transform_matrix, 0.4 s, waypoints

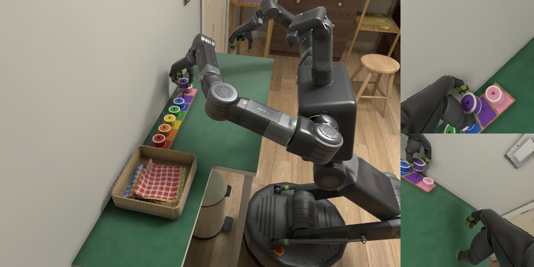R 400 -412 972, 0 0 -100, 99 -14 0, 59, tips 15 9 125, 24 84 125, 6 84 125, -10 40 66, -22 39 60. L 617 -138 920, 0 1 -100, -98 18 0, 41, tips 15 -17 124, 23 -73 125, 7 -72 125, -10 -43 56, -22 -42 51. Base. Camera 290 914 1598, 17 -73 -67, -97 -23 -1
right matrix: 0.140 0.990 0.005 0.400 0.990 -0.140 0.000 -0.412 0.000 0.005 -1.000 0.972; gripper: 0.059; thumb: 0.015 0.009 0.125; index: 0.024 0.084 0.125; middle: 0.006 0.084 0.125; ring: -0.010 0.040 0.066; little: -0.022 0.039 0.060
left matrix: -0.179 -0.984 -0.001 0.617 -0.984 0.179 0.012 -0.138 -0.012 0.004 -1.000 0.920; gripper: 0.041; thumb: 0.015 -0.017 0.124; index: 0.023 -0.073 0.125; middle: 0.007 -0.072 0.125; ring: -0.010 -0.043 0.056; little: -0.022 -0.042 0.051
base: 0.000 0.000 0.000

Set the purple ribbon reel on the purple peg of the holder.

right matrix: 0.140 0.990 0.005 0.400 0.990 -0.140 -0.002 -0.411 -0.001 0.006 -1.000 0.973; ring: -0.010 0.040 0.065; little: -0.021 0.039 0.060
left matrix: -0.179 -0.984 -0.001 0.618 -0.984 0.179 0.004 -0.138 -0.004 0.001 -1.000 0.908; gripper: 0.026; thumb: 0.015 -0.029 0.123; index: 0.022 -0.066 0.124; middle: 0.007 -0.067 0.123
